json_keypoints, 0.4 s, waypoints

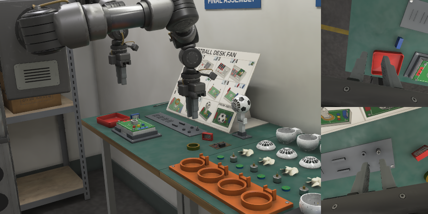R 567 -65 65, 0 0 -100, 15 -99 0, 21. L 410 280 152, 0 0 -100, 15 -99 0, 29. Base. Camera -32 -1339 469, 34 91 -25, 93 -37 -6
{"right": {"points": [567.3, -65.1, 184.6, 563.9, -44.8, 64.6, 570.0, -85.2, 64.5]}, "left": {"points": [410.2, 279.6, 271.8, 413.7, 255.6, 151.8, 406.6, 303.7, 151.8]}, "base": [0.0, 0.0, 0.000]}

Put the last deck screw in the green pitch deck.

{"right": {"points": [578.7, -76.2, 164.4, 575.9, -56.0, 44.4, 582.0, -96.4, 44.4]}, "left": {"points": [410.1, 280.3, 271.5, 413.6, 256.2, 151.5, 406.4, 304.3, 151.5]}}
